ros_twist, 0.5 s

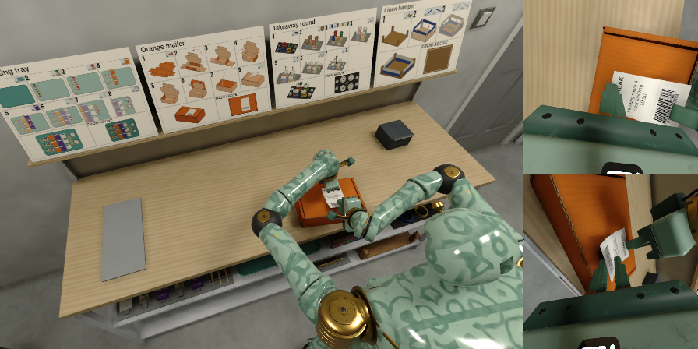R 505 57 108, 77 -2 -64, 64 -2 77, 14. L 608 51 90, 17 -35 -92, -98 4 -20, 0. Base. Camera 11 435 1007, 60 -10 -79, -18 -98 -1

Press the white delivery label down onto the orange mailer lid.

right_twist: {linear: {x: -0.068, y: -0.080, z: 0.035}, angular: {x: 0.00, y: 0.17, z: -0.01}}
right_gripper: {position: 0.050}
left_twist: {linear: {x: -0.069, y: 0.004, z: 0.032}, angular: {x: 0.00, y: 0.00, z: 0.00}}
left_gripper: {position: 0.000}
cmd_vel: {linear: {x: 0.000, y: 0.000}, angular: {z: 0.000}}
